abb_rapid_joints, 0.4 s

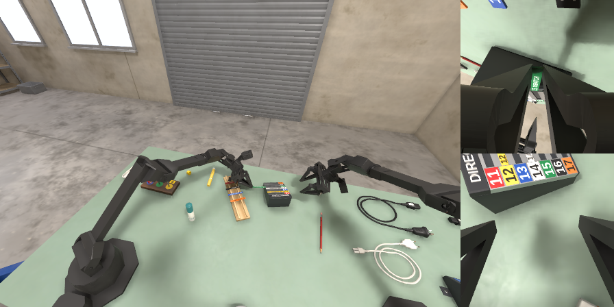R joints 20 24 91 40 56 96, 490 -197 84, 4 58 -81, 99 -10 -2, 66. L joints 32 51 59 55 64 -68, 491 26 42, -19 -75 -63, 94 5 -34, 8. Camera -76 16 680, 77 15 -63, 19 -98 0
T_ROB_R: MoveAbsJ [20.2,24.2,91.0,39.8,55.6,95.8], vmax, fine, tool0;
T_ROB_R: g_MoveTo 66.0;
T_ROB_L: MoveAbsJ [31.8,50.9,58.6,54.7,64.4,-68.4], vmax, fine, tool0;
T_ROB_L: g_MoveTo 8.0;

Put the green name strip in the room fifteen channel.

T_ROB_L: MoveAbsJ [32.5,49.7,60.7,54.2,62.2,-66.5], vmax, fine, tool0;
T_ROB_L: g_MoveTo 3.3;
